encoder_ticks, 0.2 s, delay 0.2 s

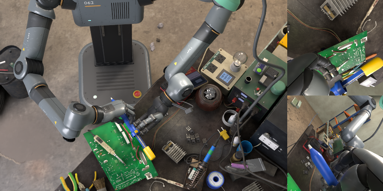R joints 50 30 -31 77 -77 81 92, 538 38 178, 16 42 -89, -51 81 29, 16, tips 17 30 123, 25 62 125, 6 63 125, -13 56 121. L joints -68 143 47 120 84 12 -160, 582 90 169, 58 -81 11, 1 14 99, 51, tips 17 -13 123, 27 -80 125, 6 -81 124, -16 -81 121. Torso joints 516. Camera 1071 32 1545, -41 5 -91, 8 100 2
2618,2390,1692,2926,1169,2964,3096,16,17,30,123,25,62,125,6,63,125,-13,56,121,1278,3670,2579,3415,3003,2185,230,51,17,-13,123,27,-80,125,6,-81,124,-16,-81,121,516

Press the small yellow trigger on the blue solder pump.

2618,2390,1692,2926,1169,2964,3095,1,20,58,113,24,45,119,6,54,121,-13,53,120,1279,3702,2599,3399,3076,2176,188,37,17,-21,123,26,-72,125,6,-73,124,-15,-72,121,516
